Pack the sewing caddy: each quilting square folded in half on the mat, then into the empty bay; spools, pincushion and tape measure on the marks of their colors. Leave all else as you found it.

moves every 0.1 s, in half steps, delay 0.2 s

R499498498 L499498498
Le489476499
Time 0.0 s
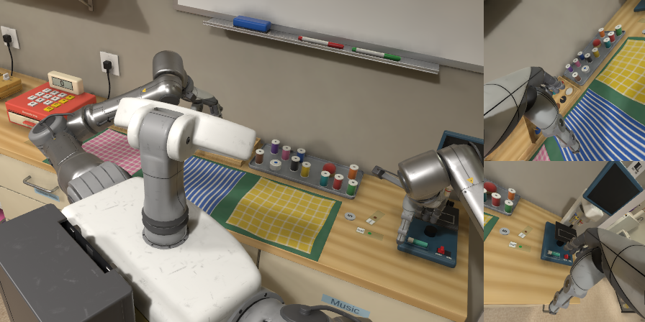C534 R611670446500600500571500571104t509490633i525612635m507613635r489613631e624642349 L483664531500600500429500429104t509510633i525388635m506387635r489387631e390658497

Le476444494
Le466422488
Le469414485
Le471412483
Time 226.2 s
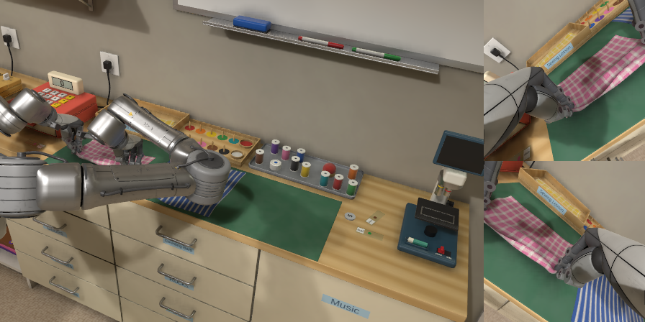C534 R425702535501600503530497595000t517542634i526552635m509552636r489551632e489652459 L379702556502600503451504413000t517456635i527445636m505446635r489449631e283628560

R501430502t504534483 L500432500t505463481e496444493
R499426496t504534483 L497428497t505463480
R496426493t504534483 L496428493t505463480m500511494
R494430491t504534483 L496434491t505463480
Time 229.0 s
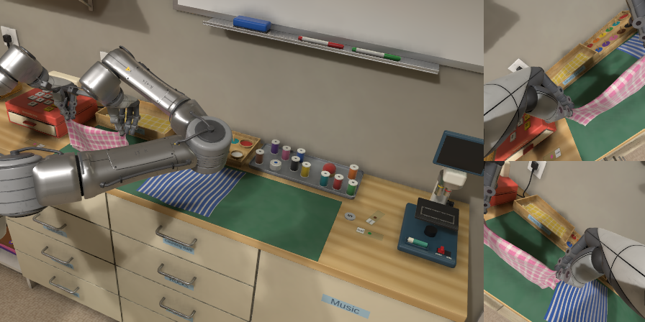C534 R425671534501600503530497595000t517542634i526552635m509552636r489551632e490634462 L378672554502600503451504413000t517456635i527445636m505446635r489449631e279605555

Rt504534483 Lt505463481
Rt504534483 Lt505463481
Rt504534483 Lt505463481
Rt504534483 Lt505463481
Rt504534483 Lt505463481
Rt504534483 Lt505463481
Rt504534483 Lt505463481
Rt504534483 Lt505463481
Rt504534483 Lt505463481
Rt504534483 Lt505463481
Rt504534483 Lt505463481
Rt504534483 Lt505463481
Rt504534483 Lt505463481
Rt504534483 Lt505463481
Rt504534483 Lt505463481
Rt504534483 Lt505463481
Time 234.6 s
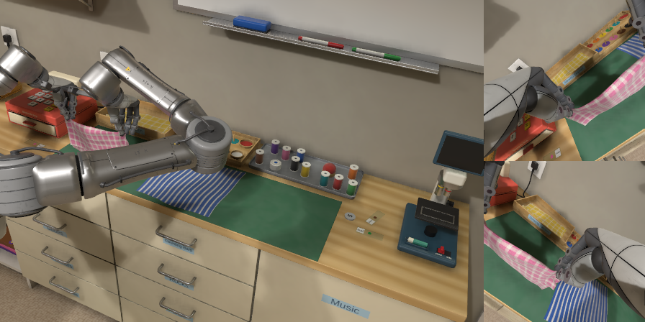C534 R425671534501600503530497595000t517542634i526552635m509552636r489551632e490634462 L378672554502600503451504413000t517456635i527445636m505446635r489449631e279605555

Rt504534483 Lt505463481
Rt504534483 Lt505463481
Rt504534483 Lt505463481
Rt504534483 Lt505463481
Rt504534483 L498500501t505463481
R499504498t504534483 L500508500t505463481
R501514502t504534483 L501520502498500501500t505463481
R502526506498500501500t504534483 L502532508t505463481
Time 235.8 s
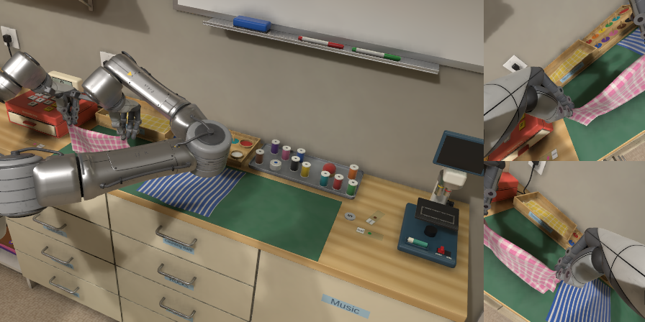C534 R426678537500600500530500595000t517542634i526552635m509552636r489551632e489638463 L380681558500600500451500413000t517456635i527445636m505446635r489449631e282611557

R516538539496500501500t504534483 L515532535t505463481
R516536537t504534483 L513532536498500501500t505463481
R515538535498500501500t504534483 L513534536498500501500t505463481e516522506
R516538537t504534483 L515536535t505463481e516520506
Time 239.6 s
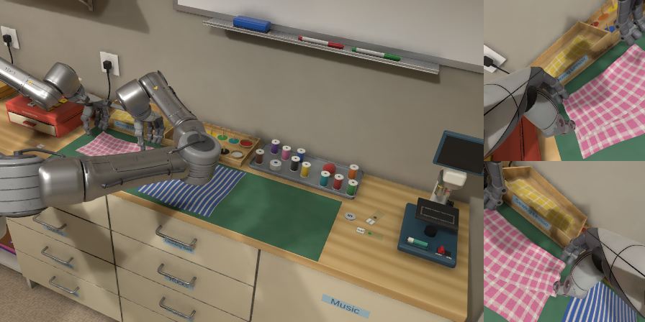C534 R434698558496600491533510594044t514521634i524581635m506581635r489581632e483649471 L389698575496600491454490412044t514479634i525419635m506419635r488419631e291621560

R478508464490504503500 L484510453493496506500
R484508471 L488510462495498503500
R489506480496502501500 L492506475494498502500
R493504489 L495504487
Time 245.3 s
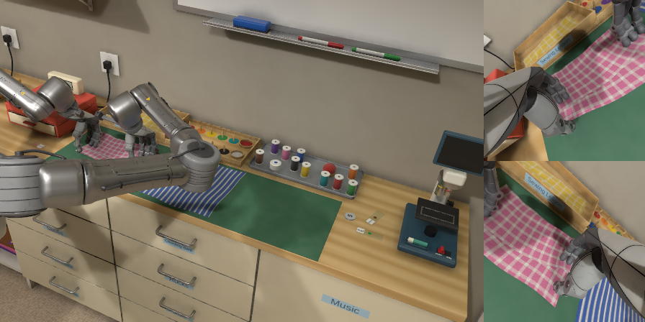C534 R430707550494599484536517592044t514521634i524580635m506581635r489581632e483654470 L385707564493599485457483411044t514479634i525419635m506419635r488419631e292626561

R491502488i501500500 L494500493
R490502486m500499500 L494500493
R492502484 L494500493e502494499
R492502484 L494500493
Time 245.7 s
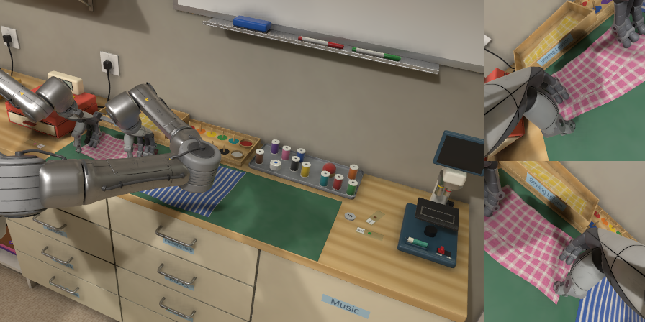C534 R429707548494599485536517592044t514521634i525581636m507581636r489581632e483654469 L384707563493599484457483411044t514479634i525419635m506419635r488419631e291626560

R492502486 L496500493
R490502486i499499500 L496500493
R490502486m499500500 L494500493
R493502487 Lm500501500
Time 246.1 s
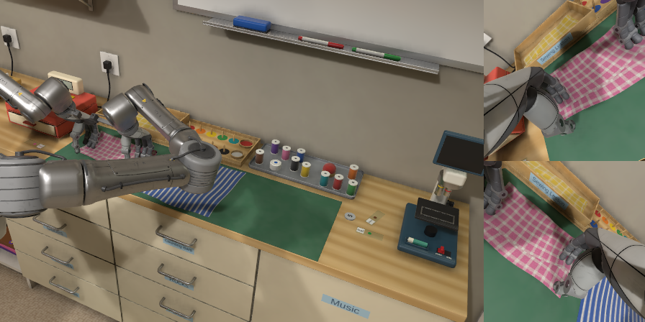C534 R427707545494599485536516592044t514521634i525582636m507580636r489581632e484654469 L383707562493599484457483411044t514479634i525419635m506419635r488419631e291625560

R496502491i500498499 L497500497i500501501m500501501
hold
hold
hold
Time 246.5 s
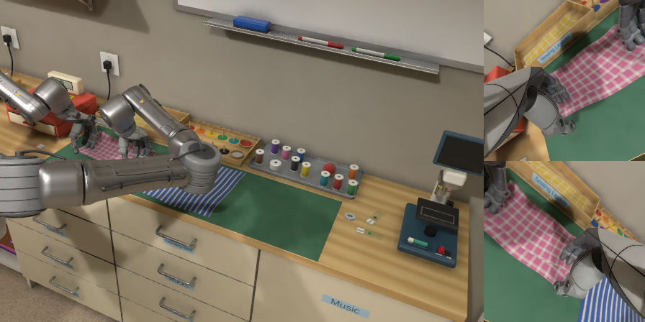C534 R426707544494599485536517592044t514521634i525580635m506580635r489581632e484654468 L383707562493599485457483411044t514479634i525419636m506420636r488419631e290625560

Ri500501501
R497500497m501500500 Lm500500499
R497500495 L497502497i499500499
R496500493 L497502495
R495500489 L497502495m500499500
R492502486 L497500495i500501500
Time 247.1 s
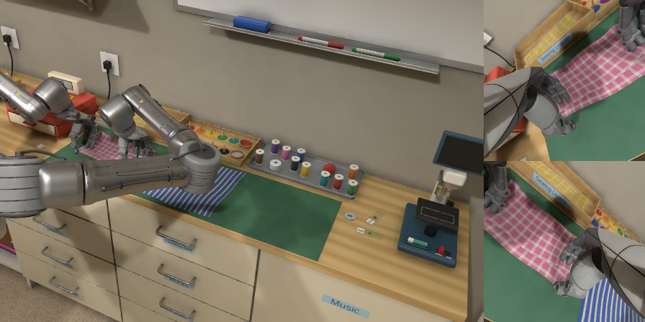C534 R426707544494599484536517592044t514521634i525581636m507580635r489581632e484654468 L383707562493599485457483411044t514479634i525419636m506420635r488419631e290625560

R492502486 L494500493
R492502484 L494500491
R492502484 L496500493
R492502484 L496500493
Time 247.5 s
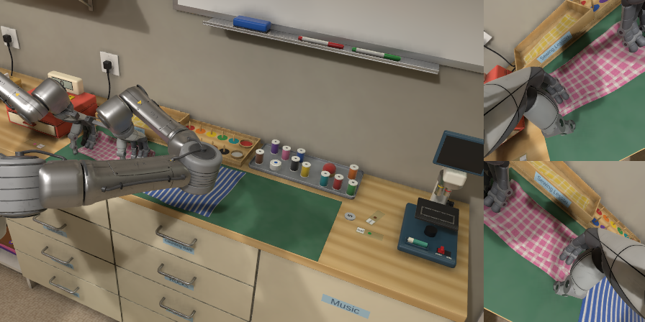C534 R425707541494599485536517592044t514521634i525581636m507580635r489581632e484654468 L382707561493599485457483411044t514479634i524419635m506419635r488419631e290625560

R492502484 L496500491i501501500
R492502484i500498499 L496500491
R492502484 L496502493
R492502486 L495502495
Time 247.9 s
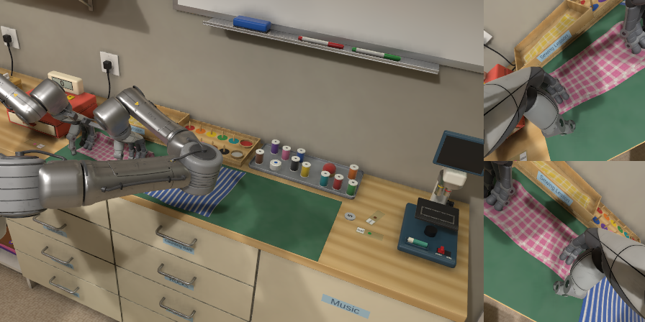C534 R423707539494599485536516592044t514521634i525582636m507580635r489581632e485654467 L382707559493599485457483411044t514479634i525420635m506419635r488419631e289625560

R495500489 L495500495
R496500491m499501500 L497500495
Li499500500
hold
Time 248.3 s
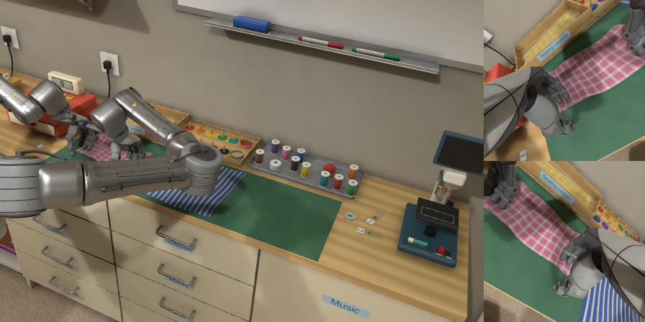C534 R422707536494599484536517592043t514521634i525580635m507580635r489581632e485654467 L381707559493599485457483411044t514479634i525420635m506419635r488419631e289626560

Ri500500501
Rm500500501
hold
R499500498
R499492498 L498492499
R500480500i501501500 L498480499
R502466506 L502466506502500499500
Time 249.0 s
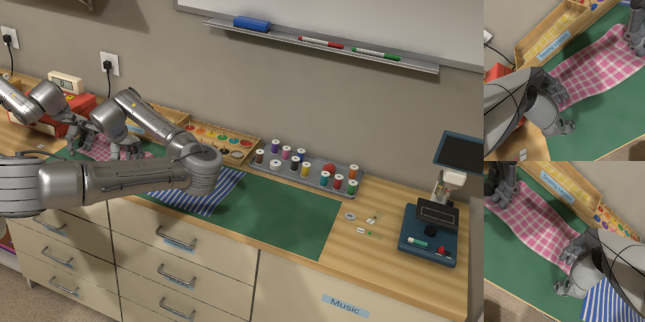C534 R422706536494599484536517592044t514521634i525580636m506581636r489581632e485654467 L381707558493599484457483411044t514479634i525420635m506419635r488419631e289625560

R505460513504500499500i500501500 L505458513504500499500
R513462526508500498500 L509462527506502498500
R518470539507500496500 L512470538507504496500
R520482546509500496500 L516482545509504496500e500492500
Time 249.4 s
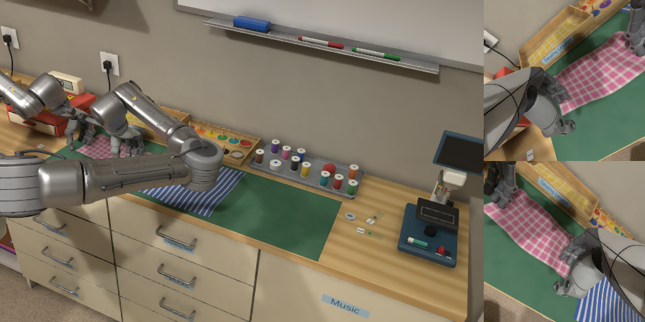C534 R423699539494599487536515592044t514521634i525581636m506581636r489581632e485650468 L382699562493599487457485411044t514479634i525420635m506419635r488419631e288621560

R521494548509502496500 L517494549511504495500
R525500549511504495500e494512508 L515500552511504495500
R523500548512504497500 L515500550509506494500
R520500544510504497500 L516500547509506494500
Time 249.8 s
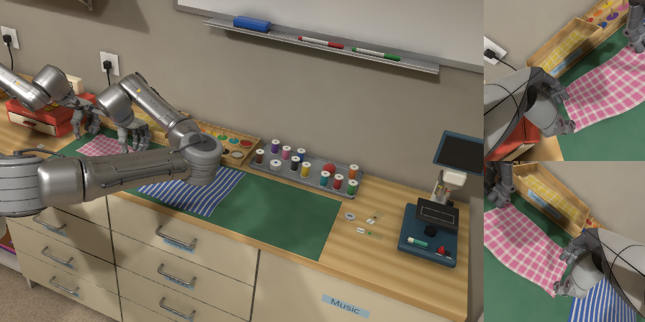C534 R429697550498600493538508592044t514521634i525581636m506581636r489581632e484649470 L386697573496600494453493412044t514479634i525420635m506419635r488419631e289621560

R519500541509504496500 L515500544509506496500
R514500531507504496500 L510500532507504496500
R509500520506504498500 L506500523505502497500
R503498510504502499500 L503500510
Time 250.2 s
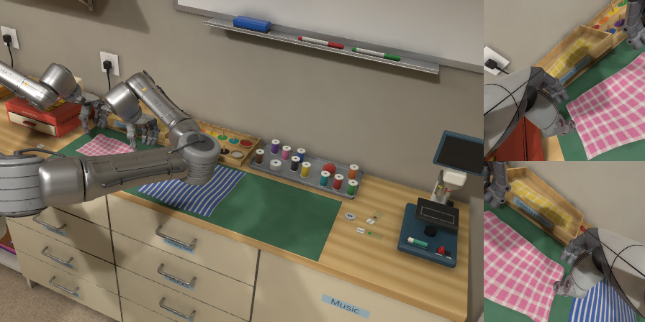C534 R433698559500600498541502591044t514521634i525581636m506581636r489581632e482649472 L389697582499600499450499414044t514479634i525420635m506419635r488419631e289623560

R501498502
hold
hold
R500500500t500503500i500496499m500496499r500496500 L502500501500502500500t500497500i500503500m500503500r500503500
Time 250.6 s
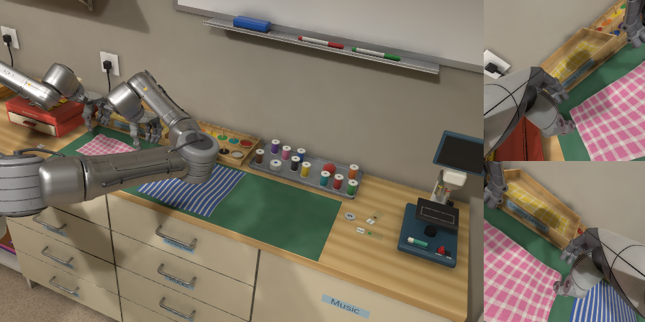C534 R433698561500600500541500591044t514521634i525581636m506581636r489581632e482650473 L390698584500600500449500414044t514479634i525420635m506419635r488419631e289624560

R501504502t501507501i500494500m500494500r500494500 L505504503t501493500i500507500m500507500r500505500
R503508505500498500500t502509501m500494500 L507508504500504500500t502491500i500504500m500510500r500505500
R504512507t501504500i500496500m500495500r500494500 L511512503500506500500t501496500i500505500m500505500r500505500
R504516507t501504500i500495500m500495500r500495500 L511516503500506500500t500497500i500504500m500504500r500505500e519506501
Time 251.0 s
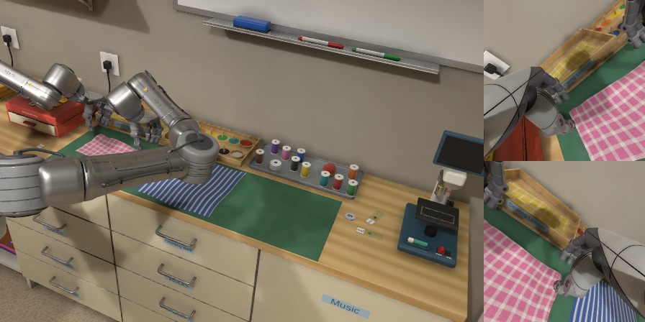C534 R434698562500600500541500591036t514525634i525577635m506577636r489577632e482650473 L390698585500600500448500414035t514475634i525424635m506424635r488423631e290625560

R503520505500498500500t501506498i500496499m500497499 L509518504500504500500i500501500m500501500r500504500e517512502
R502520501t500501500i500499500m500499500 L507518502t501490498i500505499m500503499e509514502
R500522500t500501500i500499500m500499500 L502522501500502500500t500499500i500501500m500501500
R498522499t500506498i499496499m500497499 L499522498t500497500i500502500m500501500
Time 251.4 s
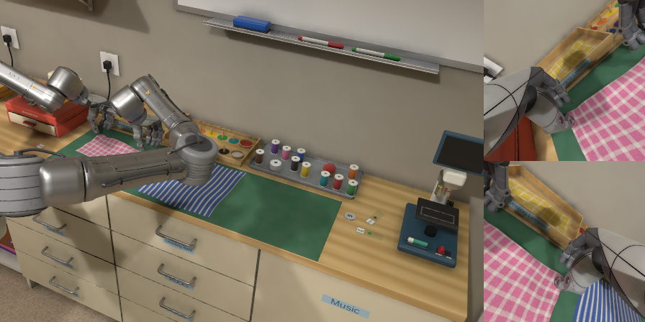C534 R435702563500600499540501592023t515532634i525571635m506571635r489571632e481652473 L393702586499600500445499416027t515471634i525428635m506429635r488428631e293627561

R498518499500500500500t500499500i500499500m500499500 L499520498t500492498i500505499m500503499
R499514498t500499500 L499516498t500502500i501500500m500499500
R499508498 L499510498t499504501i500499501
R499504498 Li500497501m500498501
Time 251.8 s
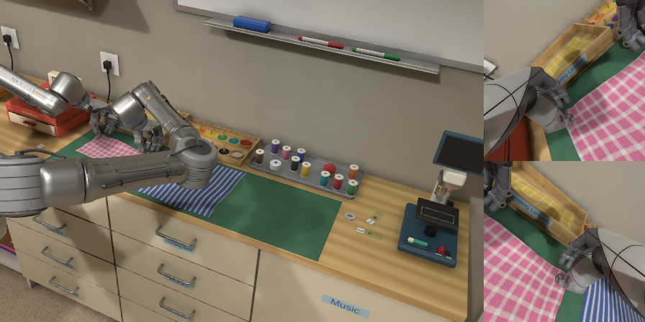C534 R435707563500600499540501592022t516532634i525570635m506570635r489571632e481654473 L393707586499600499444499417015t516463633i525433634m506431634r488428631e293630561

hold
Li500499500
Rt500499501
hold
Rt500498501
Rt500501500i500497500m500497500r500496500 L498500499t501497500i500504500m500503500r500503500
R497500497t501505500i500496500m500495500r500494500 L497500497t501495500i500505500m500505500r500505500
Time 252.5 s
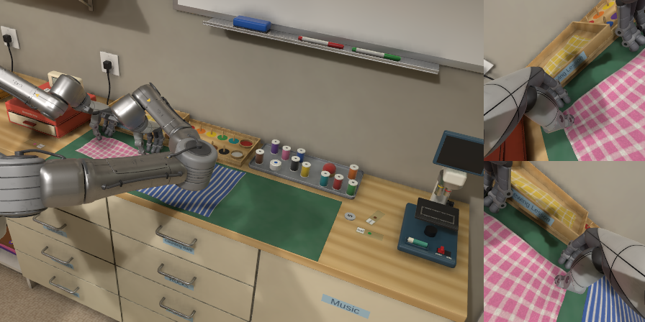C534 R435708563500600499540501592023t515532634i525571635m506570635r489571632e481655472 L393708586499600500445499417024t515469634i525429635m506429635r488428631e293630561

R497500495i500496500 L495500495i500505500m500505500r500505500
R497500495i500495500m500495500r500494500 L497500495t501495500i500506500m500505500r500505500
R497500495t501505500i500496500m500495500r500494500 L497500495t501495500i500506500m500505500r500505500
R497500495i500495500m500495500r500494500 Lt501495500i500506500m500505500r500505500
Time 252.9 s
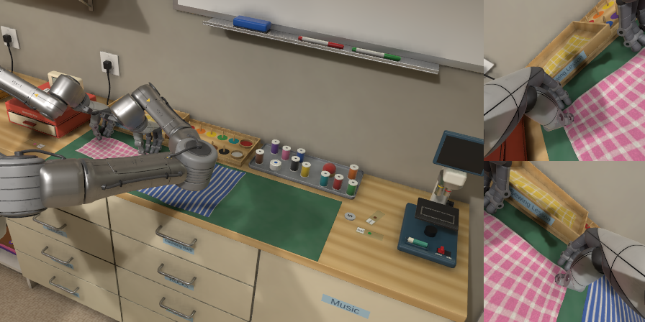C534 R435708563500600499540501592014t516535634i525566635m506565635r489565632e481655472 L393708585499600500445499417014t516465634i525435636m506435635r489434631e293630561

R497500495t501505500i500495500m500495500r500494500 L497500495t501495500i500506500m500505500r500505500
R497502495t501505500i500495500m500494500r500494500 Lt501495500i500506500m500506500r500505500
R498502494t501505500i500495500m500494500r500494500 L497502495t501495500i500507499m500506499r500505500
R498502494t501506500i500495500m500494499r500494499 L496502493t501495500i500507499m500507499r500505500
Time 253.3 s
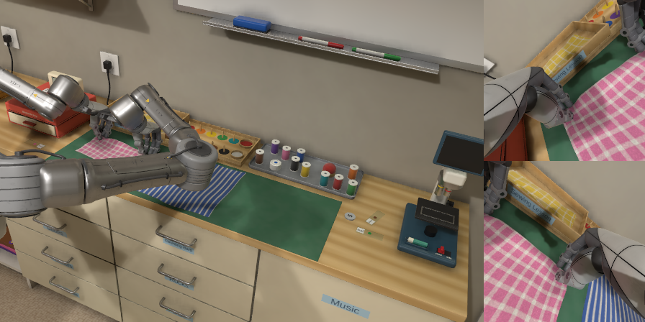C534 R434708562500600499540501592004t517540635i525560635m506560636r489557632e481655472 L392708585499600500445499417003t517460635i525442636m506439636r489440631e292630561

Rt501506500i500495500m500493499 Lt501494500m500502499r500505500
Rt501506500i500494500m500493499 Lt501494499r500505500
Rt501507499i500497499m500498499 Lt501492499r500504500
Rt502518494i498491497m500494497 Lt502485495i497507498m500508497
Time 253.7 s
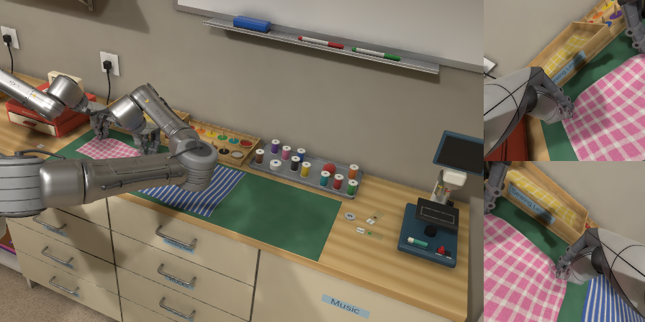C534 R434708561500600499540501592000t517543636i525555636m506555637r489551631e482655472 L392708584499600500444500417000t517457635i526446636m507440637r489446632e292630561

Rt504532486i496485493m499489494 Lt503473488i495514494m499512495
Rt505540480i494480491m499486493 Lt505463480i494521490m499516493
Rt505538480 Lt504465481
Rt504532482i491482491 Lt505465481
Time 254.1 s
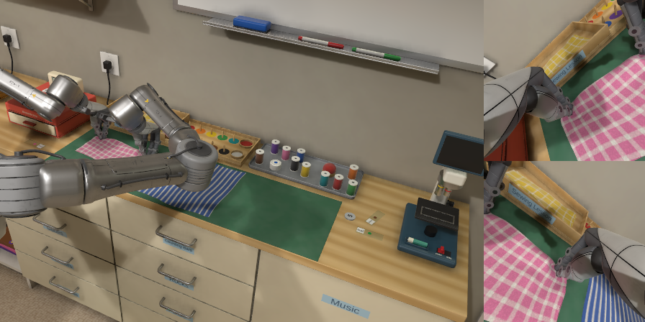C534 R434708561500600499540501592000t519551634i529553635m505549634r489551631e482655472 L392708584499600500444500417000t518454635i522445636m506442636r489449632e292630561

R499500498t504531483i492480491m500496498 Lt504465482
Rt504531483i492479490 Lt504466482
Rt504530483i492477489 Lt504466482
Rt504530483 Lt504465481
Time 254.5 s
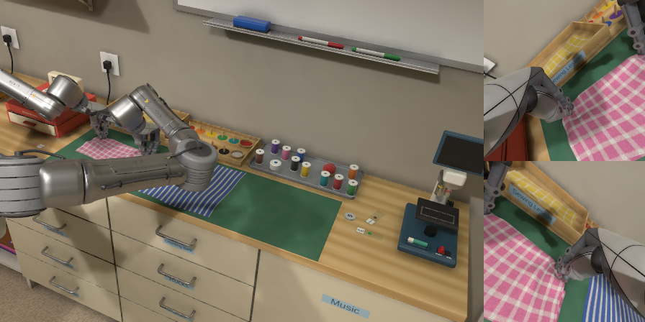C534 R434708561500600499540501592000t519553633i527556636m505542631r489551631e482655472 L392708584499600500444500417000t518453634i525446636m507442636r489449632e292630561

Rt503530483 Lt504465481
Rt503530484 Lt504465481
Rt503530484 Lt504466482
Rt503530484 Lt504466482
Rt503530483 Lt504466482
Rt503530483 Lt504466481
Rt503530483 Lt504466481
Rt503529483 Lt504466482
Rt503529483 Lt504466482
Rt503529483 Lt504465482
Rt503529484 Lt504465482
Rt503529484 Lt504465482
Rt503529484 Lt504465482
Rt503529484 Lt504465482
Rt503529484 Lt504465482
Rt503529484 Lt504465482
Rt503529484 Lt504465482
R499498498t503529484 L499500496t504465481
R499494498t503529484 L499494496t504466481
R499486498t503529483 L499488496t504466482
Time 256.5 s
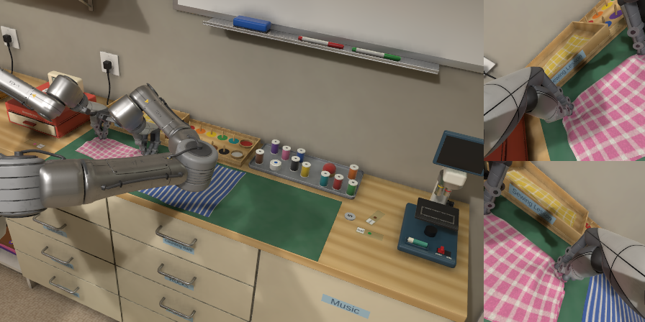C534 R434708561500600499540501592000t519554633i528556636m505542630r489551631e482655472 L392708584499600500444499417000t518453634i525446636m507442636r489449632e292630561

R499478496t503529483 L498480494t504466482
R498474494t503529484 L497476495t504465482
R499476496t503529484 L497476495t504465482
R498482499t503529484 L499480496t504465482
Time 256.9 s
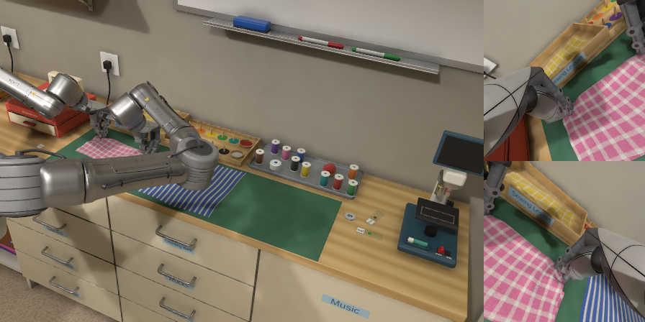C534 R434704561500600499540501592000t519554633i528557637m505542630r489551631e482653472 L392704584499600500444499417000t518453634i525446636m507442636r489449632e291628561

R498486499t503529484 L499486498t504465482
Rt499492502i497497499m501513505r500505501 L499492498t504465481
Ri497498499 Lt504465481
Lt504465481
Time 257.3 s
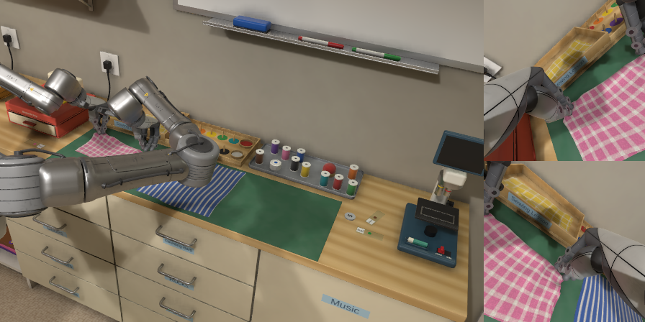C534 R434702561500600499540501592000t519554633i528557637m505542630r489551631e482651472 L392702583499600500445499417000t518453634i525446636m507442636r489449632e291626560

Rt499495500i499498499r500501500 Lt504465482
Rt500499499i499496499m501504502 Lt504465482
Rt500498500i499496499m500504502 Lt504465482
Rt500499500 Lt504466482
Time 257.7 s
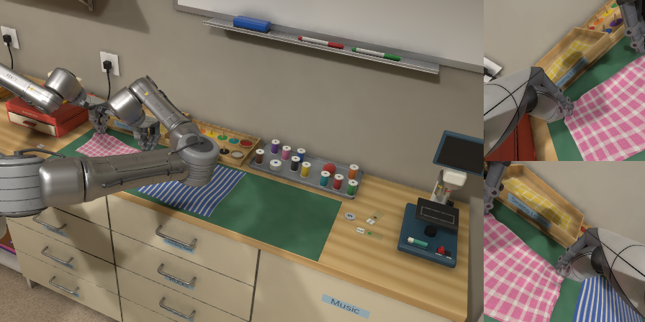C534 R434702561500600499540501592000t518549633i526558637m506550633r489555632e482651472 L392701583499600500445499417000t518453634i525446636m507442636r489449632e291626560

Rt500499500 Lt504466482
Lt504465482
Lt504465482
Lt504465482
Ri499497499 Lt504466482
Lt504466482
Rt500499499 Lt504466482
Ri499498499 Lt504465482
Lt504465482
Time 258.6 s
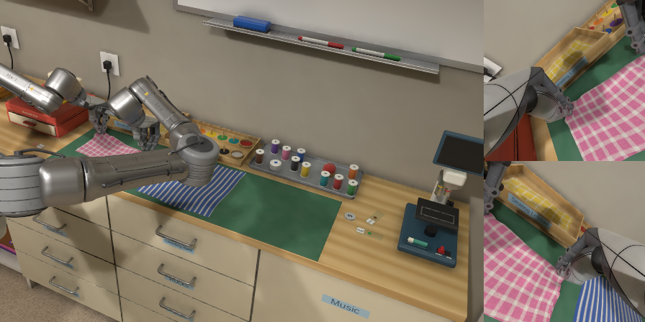C534 R434702561500600499540501592000t518549632i526557637m506550633r489555631e482651472 L392702583499600500445499417000t518453634i525446636m507443636r489449632e291626560

Rt500499500i500498499 Lt504466482
Rm500504502 Lt504466482
Lt504466482
Lt504466482
Lt504466482
Lt504466482
Lt504466482
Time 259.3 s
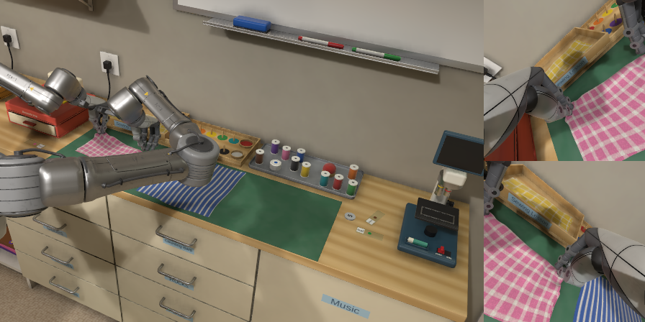C534 R434702561500600499540501592000t518548632i527557636m506553634r489555631e482651472 L392702583499600500445499417000t518453634i525446636m507443636r489449632e291626560

Lt504466482
Lt504466482
Ri499499500 Lt504466482
Lt504466482
Lt504466482
Lt504466482
Lt504466482
Lt504466482
Rt500499500m500502500r500501500 Lt504466482
R498498499500502500500t498491501i501506500m500508501r500507500 Lt504466482
R498498501500506500500t497483501i501513501m500512501r500512500 Lt504466482
R498498501502508499500t497481501i500517501m500516501r500516500 Lt504466482
R498498501502508499500t498488501i500512500m500512500 Lt504466482
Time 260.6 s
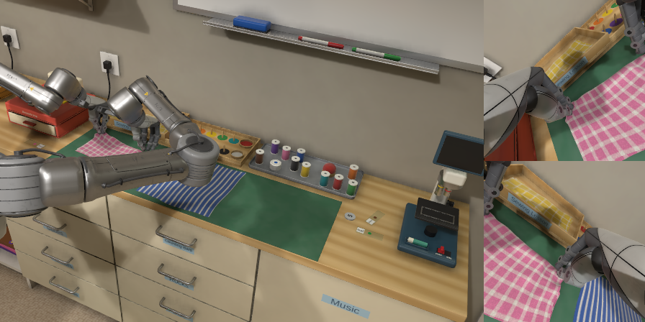C534 R434702561500600499542501591005t517540633i527562637m506560635r489561631e482651472 L392702583499600500445499417000t518453634i525446636m507444636r489449632e291626560

R498498501502508499500i499505499 Lt504466482
R499498502501508498500i499501499 Lt504466482
R497500503501510498500m501501500 Lt504466482
R495504505502508499500t500501500i499500499 Lt504466482
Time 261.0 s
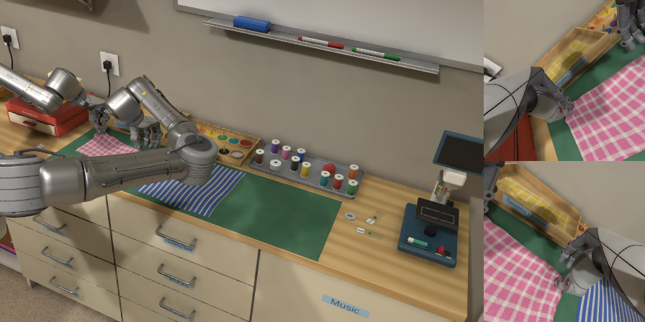C534 R433702561500600500546500589029t515528634i526573636m506572635r489573631e481651474 L392702583499600500445499417000t518453634i525446636m507444636r489449632e291626560

R493512506502504499500 Lt504466482
R495518503i499499499e489522507 Lt504466482
R496522501t500501500 Lt504466482
R499520498i500499500 Lt504466482
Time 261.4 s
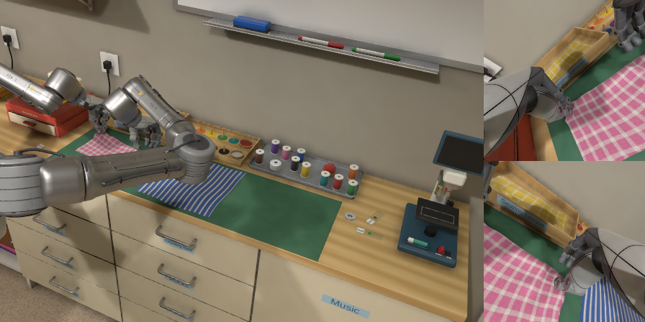C534 R433704563501600501550499586028t515528634i525573635m507572635r489573631e479654475 L392702583499600500445499417000t518453634i525446636m507444636r489449632e291626560

R499514498 Lt504466482
R499508498 Lt504466482
Lt504466482
Lt504466482
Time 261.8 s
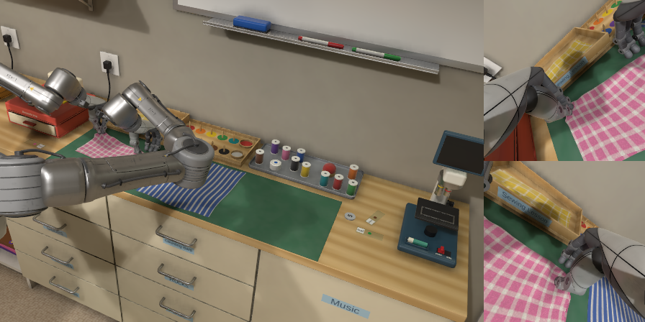C534 R433708563501600501550499586027t515529634i525572635m507572635r489573631e479656475 L392702583499600500445499417000t518453634i525446636m507444636r489449632e291626560

Lt504466482
Lt504466482
Rt500502500i500497500m500497500r500497500 Lt504466482
Rt501504500i500496500m500495500r500495500 Lt504466482
Ri500496500m500495500r500495500 Lt504466482
R500500500t501504500i500495500m500495500r500495500 Lt504466482
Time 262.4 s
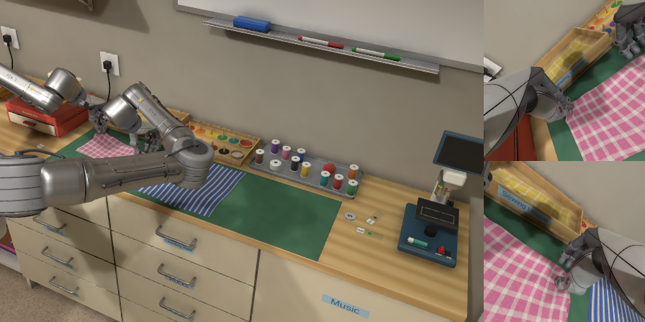C534 R433708563501600501550499586024t515530634i525570635m507570635r489570631e479656475 L392701583499600500445499417000t518453634i525446636m507444636r489449632e291626560

Rt501504500i500496500m500495500r500495500 Lt504466482
Ri500495500m500495500r500495500 Lt504466482
Rt501504500i500495500m500495500r500495500 Lt504466482
Rt501504500i500495500m500495500r500495500 Lt504466482
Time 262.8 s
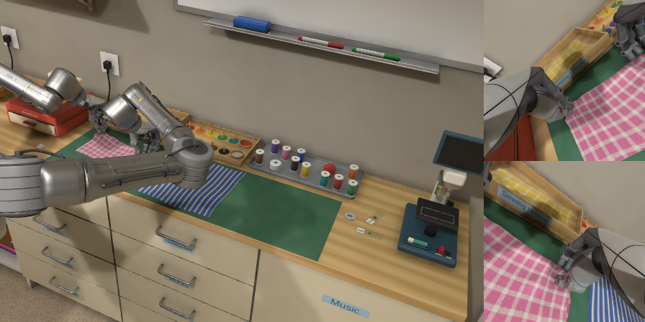C534 R433708563501600501550499586015t516533634i525565635m507564636r489564631e479656475 L392701583499600500445499417000t518453634i525446636m507444636r489449632e291626560

Rt501505500i500495500m500495500r500495500 Lt504466482
Rt501505500i500495500m500494500r500494500 Lt504466482
Rt501506500i500495500m500494500r500494500 Lt504466482
Rt501506500i500494500m500494500r500494500 Lt504466482
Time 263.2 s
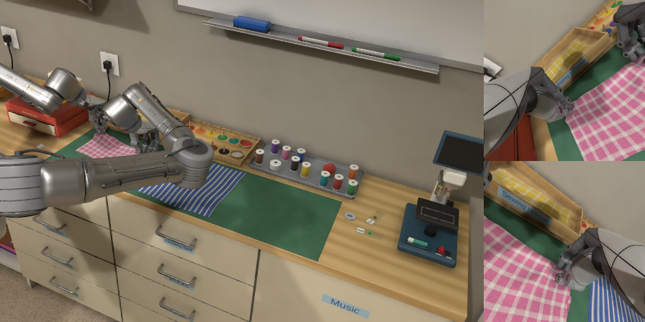C534 R433708563501600501550499586006t516536635i525559636m507558636r489558632e479656475 L392701583499600500445499417000t518453634i525446636m507444636r489449632e291626560

Rt501506500i500494499m500498499r500495500 Lt504466482
R497502497500502500500t501506500 Lt504466482
Rt501507500i499497499 Lt504466482
Rt501507499 Lt504466482
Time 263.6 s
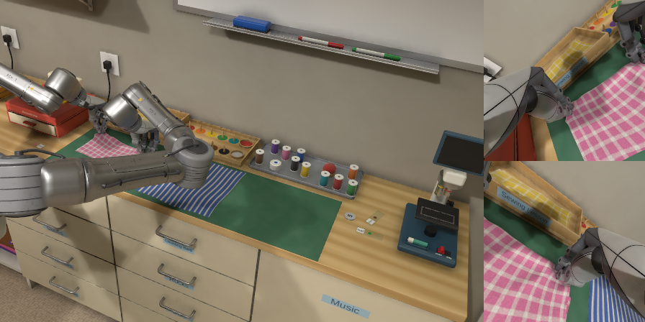C534 R433708563501600502551498586000t517542635i526553635m507556636r489551632e479656475 L392702583499600500445499417000t518453634i525446636m507444636r489449632e291626560

Rt501508498i499498499m499497499 Lt504466482
Rt502521492i497489496m499493497 Lt504466482
Rt504532484i495482492m499490495 Lt504466482
Rt505536481i494480490m499490495 Lt504466482
